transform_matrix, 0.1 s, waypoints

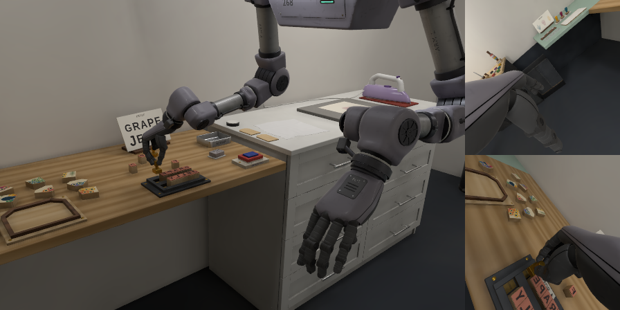R 298 -397 88, -1 1 -100, 51 -86 -1, 6, tips 15 35 124, 21 56 125, 5 57 125, -12 42 56, -28 39 51. L 346 328 167, 0 0 -100, -100 0 0, 96, tips 15 12 123, 26 -105 124, 5 -106 125, -16 -106 122, -40 -102 103. Base. Camera 830 673 544, -58 -74 -35, -79 61 1
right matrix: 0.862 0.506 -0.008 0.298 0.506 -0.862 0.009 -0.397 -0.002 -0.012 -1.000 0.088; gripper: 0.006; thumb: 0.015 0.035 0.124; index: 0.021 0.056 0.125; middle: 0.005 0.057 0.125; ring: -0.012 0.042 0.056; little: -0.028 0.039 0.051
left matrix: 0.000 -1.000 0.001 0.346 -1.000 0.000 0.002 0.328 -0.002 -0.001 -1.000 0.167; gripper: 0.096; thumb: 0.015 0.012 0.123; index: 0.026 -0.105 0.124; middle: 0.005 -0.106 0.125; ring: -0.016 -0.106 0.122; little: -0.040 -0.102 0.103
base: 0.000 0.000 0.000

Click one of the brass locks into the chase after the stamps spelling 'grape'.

right matrix: 0.867 0.498 -0.001 0.298 0.498 -0.867 0.003 -0.398 0.000 -0.003 -1.000 0.085; gripper: 0.000; thumb: 0.018 0.058 0.114; index: 0.020 0.043 0.120; middle: 0.005 0.044 0.119; ring: -0.011 0.041 0.057; little: -0.027 0.039 0.052
left matrix: 0.000 -1.000 0.001 0.346 -1.000 0.000 0.000 0.326 0.000 -0.001 -1.000 0.166
